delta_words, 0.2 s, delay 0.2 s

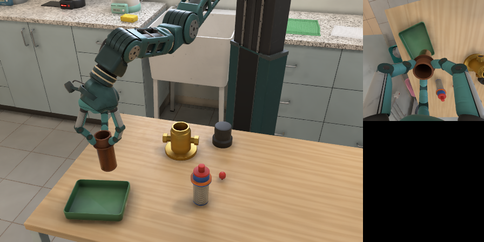R -209 526 721, -5 100 -4, 83 6 56, 36, tips 0 -27 151, 23 13 151, -22 13 151. Base. Camera 1603, -1 55 83, 100 1 0

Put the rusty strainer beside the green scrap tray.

R down 31 tipaway 0 close 15t500538475i456475461m543474461 B500500500
